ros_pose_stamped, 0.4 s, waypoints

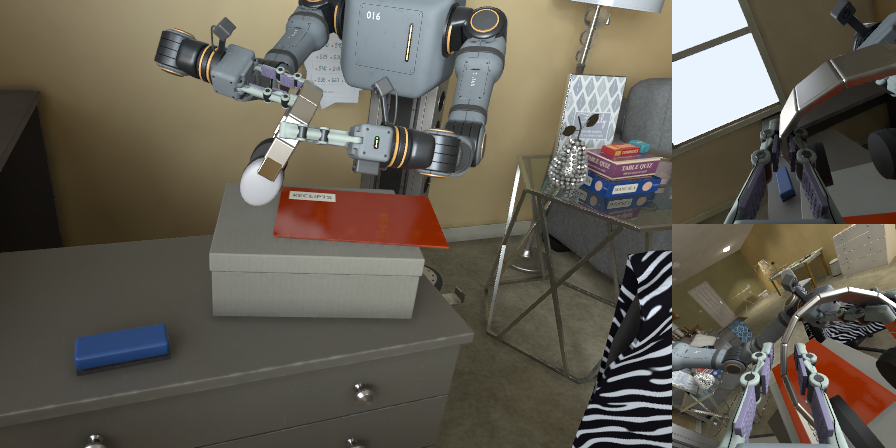R 611 28 995, -17 97 -16, 85 7 -52, 26. L 734 87 972, 54 -83 11, -77 -54 -35, 7. Camera 1383 452 1210, -82 -35 -46, -43 90 9
right_pose: {position: {x: 0.6106, y: 0.0283, z: 0.9954}, orientation: {x: -0.631, y: -0.429, z: -0.263, w: 0.591}}
right_gripper: {position: 0.0256}
left_pose: {position: {x: 0.7344, y: 0.0870, z: 0.9718}, orientation: {x: 0.521, y: -0.418, z: 0.706, w: 0.234}}
left_gripper: {position: 0.0074}

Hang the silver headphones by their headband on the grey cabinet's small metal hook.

right_pose: {position: {x: 0.6125, y: 0.0015, z: 1.0004}, orientation: {x: -0.630, y: -0.430, z: -0.266, w: 0.590}}
left_pose: {position: {x: 0.7319, y: 0.1013, z: 0.9698}, orientation: {x: 0.520, y: -0.419, z: 0.706, w: 0.238}}
left_gripper: {position: 0.0000}
